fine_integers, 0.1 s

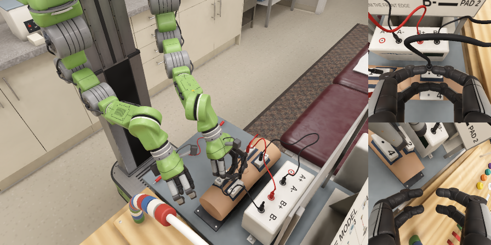R 587 -213 904, 56 0 -83, 69 -55 46, 22, tips 18 -19 131, 18 19 130, -18 19 130, -18 -19 131. L 643 -58 890, 59 1 -81, 0 -100 -1, 6, tips 19 10 130, 18 -12 131, -18 -5 131, -18 5 131. Base. Camera 870 -447 1566, -54 47 -70, 71 70 -7
58749,-21261,90443,24366,13145,7433,2176,1840,-1874,13053,1842,1902,13032,-1842,1912,13042,-1842,-1892,13075,64342,-5792,89004,-29788,13,-9788,599,1904,986,13002,1842,-1214,13110,-1842,-483,13069,-1842,535,13108,0,0,0

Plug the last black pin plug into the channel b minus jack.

57837,-21330,90052,23708,13684,7490,2160,1838,-1885,13051,1842,1912,13025,-1842,1848,13046,-1842,-1818,13075,64531,-5764,88369,-29806,21,-9849,0,1804,336,12602,1942,-64,12460,-1842,717,12369,-1842,-665,12358,-9,19,0
